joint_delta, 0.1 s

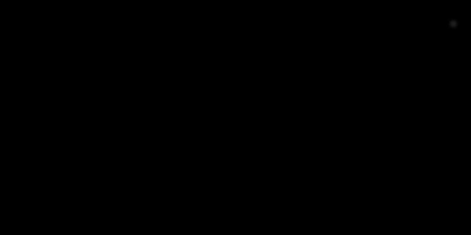R joints 99 43 -29 128 -108 95 -14, 348 -59 1432, 48 80 -36, 86 -34 38, 124. L joints 86 20 -57 112 -145 105 5, 529 -74 1208, 49 -52 -70, -74 -68 -1, 87. Camera 879 833 1936, -33 -63 -71, -90 44 3

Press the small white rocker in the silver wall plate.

R501500499500500501500500 L498522508542508516516537
